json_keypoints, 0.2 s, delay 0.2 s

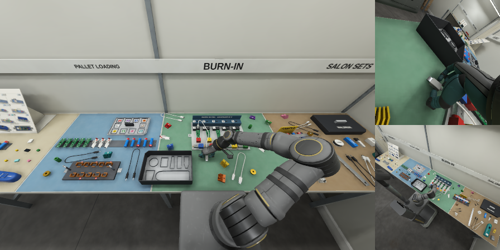R 381 44 1, 3 1 -100, -6 100 1, 16, tips 14 19 90, 14 59 91, 6 36 59. Base. Head 0 48. Camera 18 158 698, 67 0 -74, 0 -100 0
{"arm": {"points": [377.2, 42.6, 120.7, 381.9, 26.0, 0.6, 379.6, 62.0, 0.9], "thumb": [13.9, 19.0, 89.9], "index": [14.1, 59.1, 90.8], "middle": [5.6, 36.2, 58.7]}, "base": [0.0, 0.0, 0.000], "head": [0.000, 0.839]}

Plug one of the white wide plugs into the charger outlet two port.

{"arm": {"points": [377.0, 42.7, 131.4, 381.7, 25.9, 11.3, 379.4, 62.2, 11.6], "thumb": [14.1, 19.2, 89.9], "index": [14.1, 59.3, 91.8], "middle": [5.6, 36.7, 62.0]}, "base": [0.1, -0.1, 0.000]}
